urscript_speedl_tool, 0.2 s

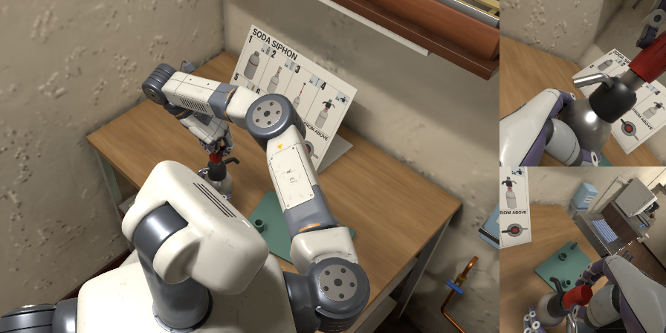R -93 976 869, 2 100 1, 94 -2 -34, 25, tips 15 27 124, 24 67 125, 6 68 125, -10 43 56, -22 42 51. L -85 1135 872, 87 26 41, 42 1 -91, 70, tips 15 -5 125, 21 -91 126, 4 -91 126, -13 -93 121, -27 -93 108. Base. Camera 1240, -1 77 64, 100 1 0

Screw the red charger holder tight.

speedl(in_tool([0.000, 0.000, 0.000, 0.00, 0.00, 0.00]), a=5) # right
rq_move(223) # right
set_thumb([-0.008, -0.055, 0.013]) # right
set_index([0.003, 0.032, 0.006]) # right
set_middle([0.001, 0.034, 0.010]) # right
set_ring([0.000, 0.000, 0.000]) # right
set_little([0.000, 0.000, 0.000]) # right
speedl(in_tool([0.000, 0.000, 0.000, 0.00, 0.00, 0.00]), a=5) # left
rq_move(109) # left
set_thumb([0.000, 0.000, 0.000]) # left
set_index([0.000, 0.000, 0.000]) # left
set_middle([0.000, 0.000, 0.000]) # left
set_ring([0.000, 0.000, 0.000]) # left
set_little([0.000, 0.000, 0.000]) # left
set_base([0.000, 0.000, 0.00])
